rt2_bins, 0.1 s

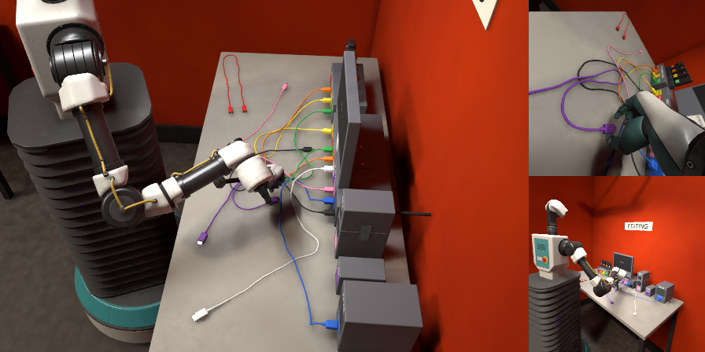R 426 -333 30, 24 -10 -97, 36 93 0, 19, tips 15 23 124, 15 71 126, 7 43 74, -10 40 65, -21 40 58. Base. Camera 132 -1192 1089, 21 65 -73, 95 -31 0

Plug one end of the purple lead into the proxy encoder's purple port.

0 127 126 132 130 131 115 203 128 128 128 128 128 128 128 128 128 128 128 128 128 128 128 128 128 128
